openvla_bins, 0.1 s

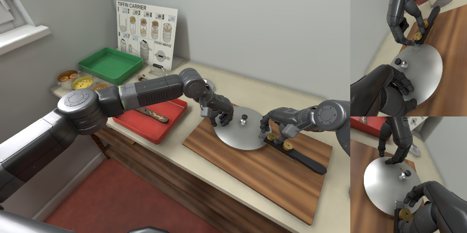R 323 61 587, 7 66 75, -33 -69 64, 36, tips 15 21 124, 24 72 125, 7 72 125, -10 41 64, -22 40 58. L 165 25 655, 6 66 75, -99 15 -5, 14, tips 15 -32 124, 21 -61 125, 4 -61 125, -12 -62 122, -28 -64 109. Base. Camera 1368, -7 -66 -75

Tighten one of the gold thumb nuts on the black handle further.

128 128 128 128 128 128 94 128 128 128 128 128 128 128 128 128 128 128 128 128 128 128 128 128 128 128 128 128 41 128 128 128 128 128 128 128 128 128 128 128 128 128 128 128 128 128 128
